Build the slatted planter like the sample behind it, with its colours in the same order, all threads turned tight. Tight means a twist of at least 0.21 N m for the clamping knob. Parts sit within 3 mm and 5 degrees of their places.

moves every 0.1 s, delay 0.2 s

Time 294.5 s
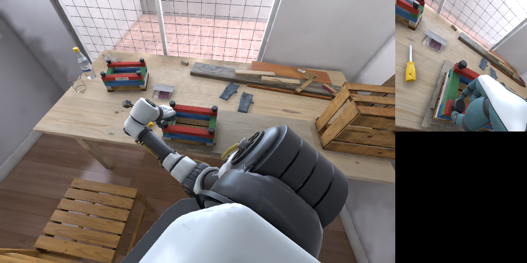C553 R462658379500600500557500582015t516526624i515568625m507545563r490542556l478542551e498623298 E449554

R501497498500539500500i501493498r499501500
R501497498500519500500t500508498m500500501
Rt500509498i501492498
Rt501510498i501491498
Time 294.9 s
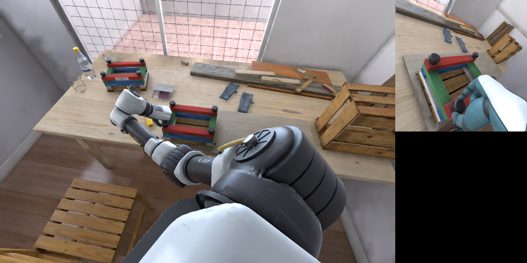C553 R463658379500600500594500533015t515526624i515567625m507545563r490543556l478542551e488615306 E449554

Rt500511498i501490498m500500499
R500497498500499500500t500507499i501494499m500500499
R500497498500497500500t500501500i500499500m499500500
R500498498501494500500t500498500i500502500m500500501
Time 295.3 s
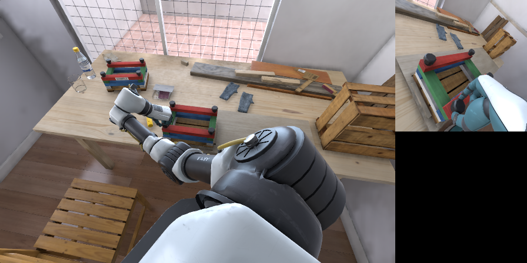C553 R463658379500600500595500532014t516526624i515567625m507545563r490543556l478542551e488615307 E449554

R500498499501489500500t500496500i500504500
R500498499500480500500t499494500i500506500m500500502r500499501l500499501
R500499499500462500500i500506500m500499505r500500503
R500499499500447500500m500500506r500498506l501497503
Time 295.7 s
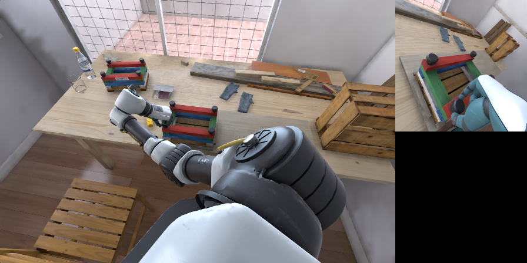C553 R463658379500600500591500542019t516523624i515570626m507545564r490543556l478542552e490617304 E449554

R501499498500441500500m500500506r500499503l501498504
R501497499500440500500t500499500m500500505r501497504l501499506
R501498499501439500500m500499504r500498503l500500504
R500498499501438500500r500499503
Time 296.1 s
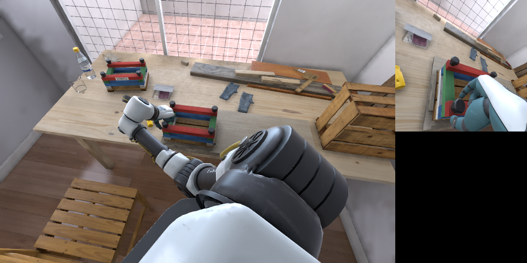C553 R463658379500600499543501590025t515519624i515575626m507544571r490541561l479539555e505627296 E449554

R500499499500438500500r500500502l500500501
R499498499500439501500
R499498499500442501500r500501501
R499498499500444501500r500501501
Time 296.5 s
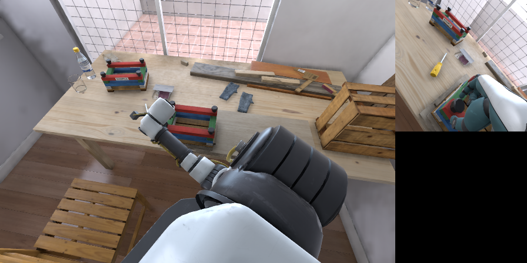C553 R463658379501600500462500593025t515519624i515575626m507543574r490539565l479539559e526628300 E449554

R500499499499445500500
R500499499499444500500
R500498500499445500500
R500498500499446500500
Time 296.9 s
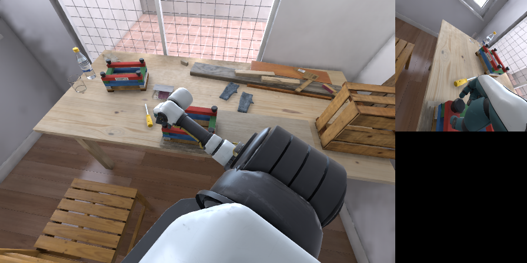C553 R462658379501600501408501540025t515519624i515575626m507543574r490540566l479539559e538620314 E449554

R500498500498446500500
R499498500498444500500
R499498500499443500500
R499498499499444500500
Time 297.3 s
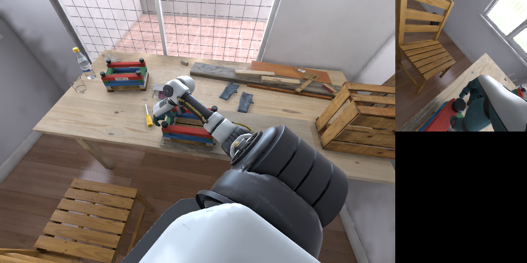C553 R462658379501600501405501468025t515519624i515575626m507543574r490540566l479539559e527613326 E449554

R499497498499451500500
R499496497499470500500
hold
hold
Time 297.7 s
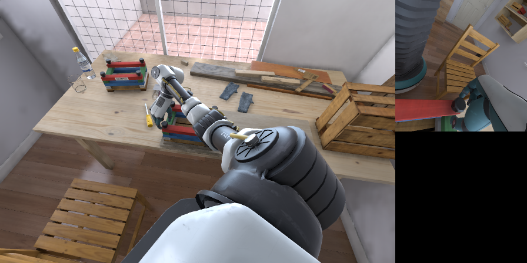C553 R462658379499600500448499415025t515519624i515575626m507543574r490540566l479539559e506603332 E449554

R502498498
Rt500503500i500497500
Rt500505500i500495500
R500498498500502500500t500505500i500494500
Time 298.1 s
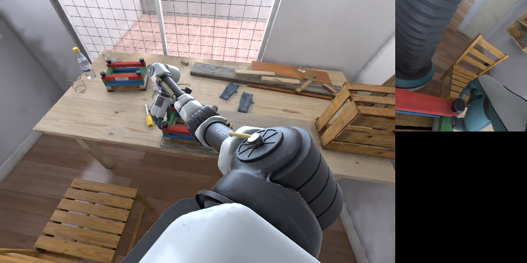C553 R462658379500600500452500412025t515519624i515575626m507543574r490540566l479539559e506603332 E449554

R501498498500505500500t500504500i500494500
R502498498501509500500t500504500i500494500
R501498498501522500500t500504500i500499500
R501499499501539500500t500503499i500495498
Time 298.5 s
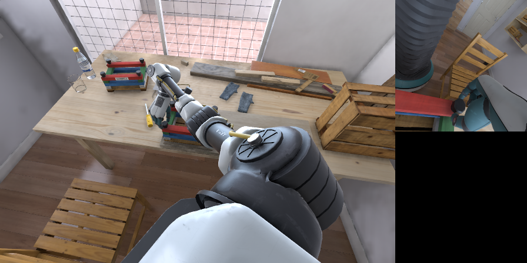C553 R463658379500600500448500415017t515524624i515569626m507543574r490540566l479539559e509605331 E449554

R501499499500551500500t501511497i501487496m500500498r500500498l500500498
R501498499500555501500t502517495i503479494m500500497r500500497l501500497
R501498499500556501500t502522493i504474491m500500497r500500497
R500498499500556501500t502523492i504473490m500500497r500500497l501501497
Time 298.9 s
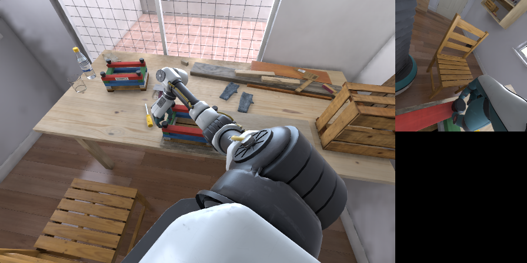C553 R463658379501600500412501453014t515527624i515569625m507543573r490540565l479539558e528613326 E449554

R500497499501556500500m500500497r500500497
R500497499501555500500t503521493i504474491m500500497r500500497l500500498
R500497499501556500500t502520494i504475492m500500497r500500497l500500498
R501497500501556500500t502519494i504477492m500500497l500500498
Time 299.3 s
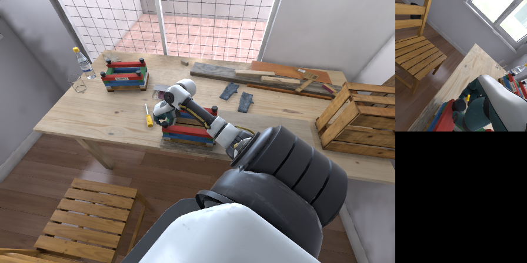C553 R462658378501600499403501525013t515528624i515568625m507543569r490540561l479540555e539620314 E449554

R501497500501556500500t502517495i503478493m500500497r500501498l500501498
R501497499501556499500t501516495i503480494m500500497
R500498499501556499500m500501498r499501498l500501499
R500498499501556499500t500515495r499501499l500501499
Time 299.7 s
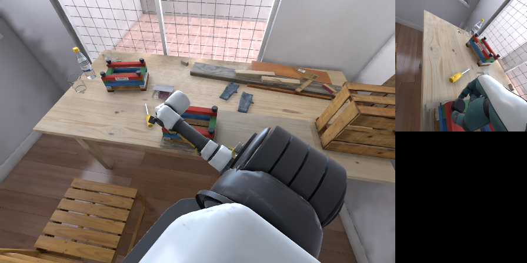C553 R463658379499600499446500584013t517528624i516568625m507543565r490541558l479540552e527628299 E449554

R501497499501555499500t500516495i502479493m500501499
R501497499500556499500t500518495i502478493r500502499
R501497499500556499500t500520494i502477492
R501497499500555499500t500521494
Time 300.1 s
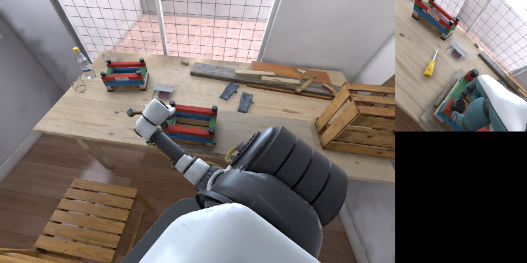C553 R463659379499600500519500598014t517527624i517567625m507545563r490542557l478542551e507628295 E449554

R501497498501555500500
R501497498501554500500t500520494i503479493
R501497498500541500500t500514496i502485496
R501497498500520499500t499510497i501489497
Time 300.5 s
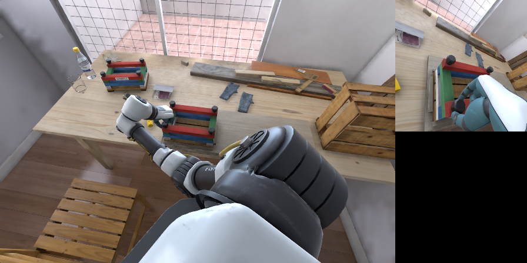C553 R463659379499600500581500558014t516526624i515566625m507545563r490543556l478542551e492619303 E449554

Rt499508498i500491498
R501497498500501500500t500511497i501490497
Rt500514497i502487497
Rt500517496i502484496
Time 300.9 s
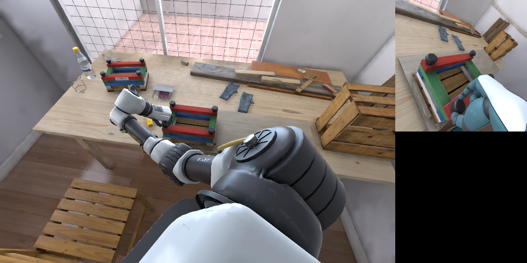C553 R463659378500600500594499534016t516525624i515567625m507545563r490543556l478542551e489615306 E449554

R500498498t500519495i502483495
Ri502483494
hold
hold
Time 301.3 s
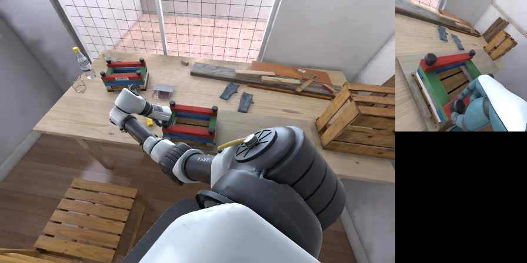C553 R463659379500600500594500533015t516526624i515566625m507545563r490543556l478542551e488615306 E449554

R500497498500497500500t500514496i502487496
R500497498500494500500t500505499i501496499
R500497498500490500500t500499500i500501500
R500497498500484501500t500497500i500503500
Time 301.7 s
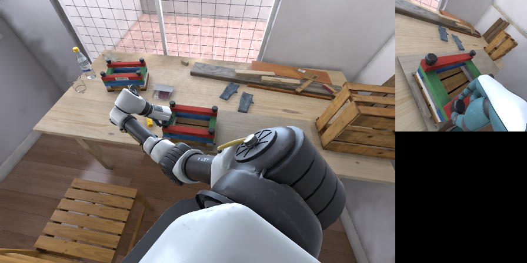C553 R463659378501600500593500536015t517525624i516567625m507545563r490543556l478542551e489616306 E449554

R500498499500468501500t500495500i500504500
R500499499500452500500t499493500i500508500m500499505r500498503l500500503
R501499498501443500500t499496500i500506500m500498507r500497504l500499503
R501498499501441500500t499498500m500499508r500499505l501498506
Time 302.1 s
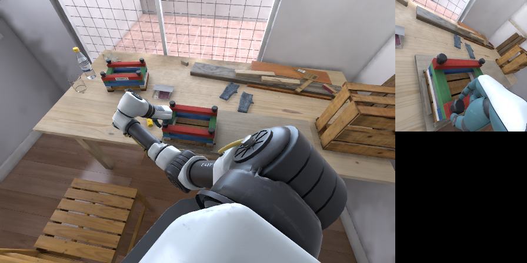C553 R463658379500600499572501570023t516520624i516572625m507544564r490542557l478542552e496622300 E449554

R501498499501440500500t499500500m499500506r500499503l500499503
R500498499500440500500r500500502l500500503
R500498499500441500500m500500502r500500502l500500502
R500498499500440501500r500500502
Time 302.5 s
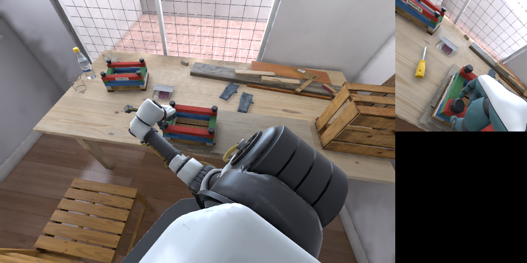C553 R463658379501600500500500600026t515518624i516575625m506543573r490540562l478540557e514629295 E449554

R500499499500441501500m500500501r500500502
R499499499500443501500r500500502l501500501
R499498499499444501500r500500502
R499498499499445500500r500500502
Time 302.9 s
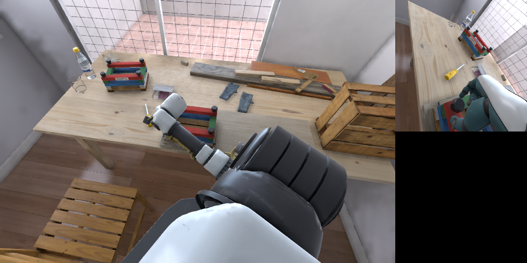C553 R462659379501600501428500570026t515518624i516576625m506543574r490540564l478540558e533626305 E449554

R500498500499446500500l500499501
R500498500499446500500
R500498500499445501500
R499498499499444501500
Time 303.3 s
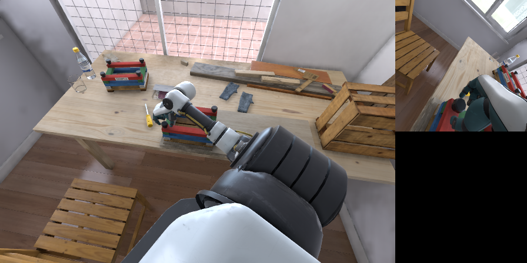C553 R463659379501600501400501502026t515519624i516576625m506543574r490540566l479539560e537617319 E449554

R499498499499443500500
R499497499499444499500
R500497499499451499500
R500496498499470500500
